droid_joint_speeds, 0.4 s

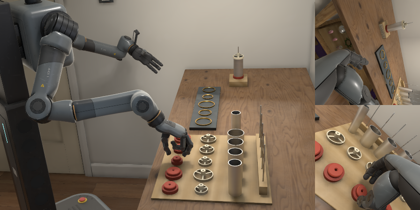R joints -38 18 32 118 26 -58 15, 252 -599 54, -1 0 -100, 76 -66 0, 39, tips 17 19 124, 26 74 125, 6 74 125, -13 40 67. L joints 42 33 -49 38 -43 67 -162, 632 95 137, -33 -94 3, -68 26 68, 96, tips 17 13 122, 29 -106 123, 6 -107 125, -18 -107 121. Torso joints 680. Base. Camera -513 -1656 821, 50 76 -41, 81 -58 -8

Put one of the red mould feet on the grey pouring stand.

[0.03, -0.03, -0.05, -0.11, -0.05, 0.10, -0.03, 0.74, 0.000, 0.012, 0.000, -0.002, -0.022, 0.000, 0.000, -0.018, 0.000, 0.000, 0.000, 0.000, 0.00, 0.00, 0.00, 0.00, 0.00, 0.00, 0.00, 0.00, 0.000, 0.000, 0.000, 0.000, 0.000, 0.000, 0.000, 0.000, 0.000, 0.000, 0.000, 0.000, 0.000, 0.000, 0.000, 0.000]
